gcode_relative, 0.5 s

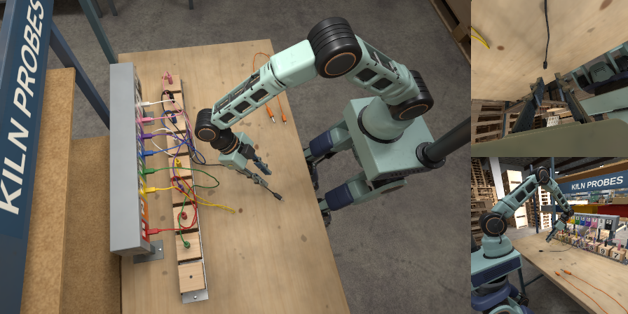R 431 91 113, -56 32 -76, -49 -87 0, 30. Base. Camera 614 405 1008, -11 -40 -91, -98 17 4

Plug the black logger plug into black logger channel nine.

G91 G1 X-20.2 Y4.5 Z-41.9 A-0.2 B0.0 C-15.6 S30.1
